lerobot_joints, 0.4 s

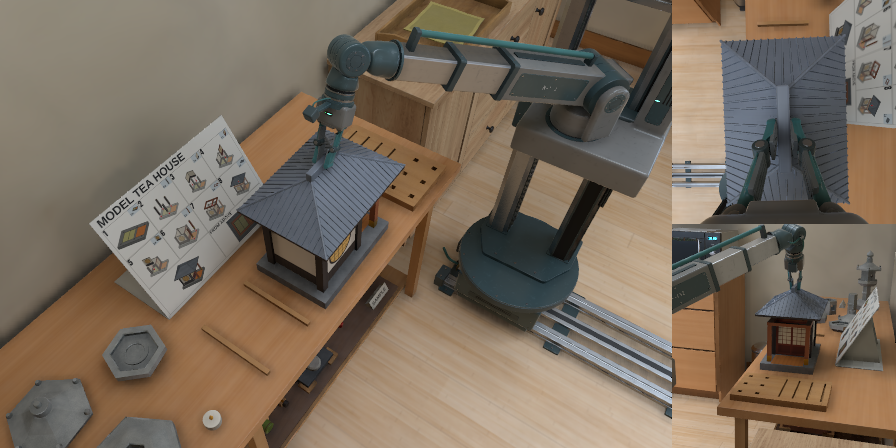R joints 38 109 117 117 15 -89 -36, 668 -402 319, 42 0 -91, 0 -100 0, 16. Torso joints 573. Base. Camera 1378 114 1182, -52 -35 -78, -56 83 0
{"j1.pos": 37.7, "j2.pos": 108.6, "j3.pos": 117.4, "j4.pos": 117.4, "j5.pos": 15.0, "j6.pos": -88.6, "j7.pos": -35.6, "grip.pos": 16, "t1.pos": 573.3, "forward.pos": 0.0, "left.pos": 0.0, "turn_left.pos": 0.0}

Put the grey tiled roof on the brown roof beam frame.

{"j1.pos": 37.2, "j2.pos": 108.5, "j3.pos": 118.6, "j4.pos": 118.6, "j5.pos": 15.0, "j6.pos": -88.2, "j7.pos": -35.2, "grip.pos": 0, "t1.pos": 573.5, "forward.pos": 0.0, "left.pos": 0.1, "turn_left.pos": 0.0}
